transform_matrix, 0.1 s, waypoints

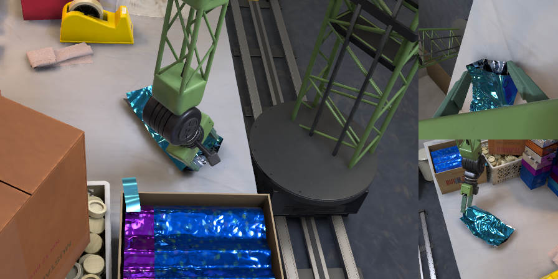R 712 96 802, -53 -6 -85, 81 25 -52, 76. Base. Camera 1372 685 1821, -51 -44 -74, -75 65 13
matrix: -0.245 0.815 -0.525 0.712 0.966 0.254 -0.056 0.096 0.088 -0.521 -0.849 0.802; gripper: 0.076
base: 0.000 0.000 0.000

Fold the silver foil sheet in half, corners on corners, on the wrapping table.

matrix: -0.245 0.815 -0.526 0.709 0.966 0.254 -0.056 0.093 0.088 -0.522 -0.849 0.786
